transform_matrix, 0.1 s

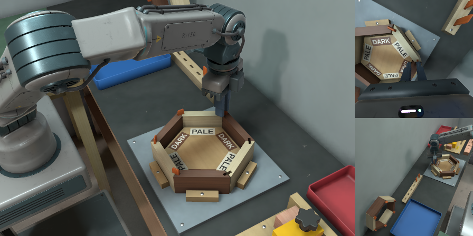R 505 -227 86, 1 0 -100, 90 44 1, 14. Camera 117 -742 654, 34 65 -68, 86 -51 -7
matrix: -0.439 0.898 0.013 0.505 0.898 0.439 0.001 -0.227 -0.005 0.012 -1.000 0.086; gripper: 0.014

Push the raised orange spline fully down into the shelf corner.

matrix: -0.439 0.898 0.001 0.505 0.898 0.439 -0.003 -0.226 -0.004 -0.001 -1.000 0.088; gripper: 0.024
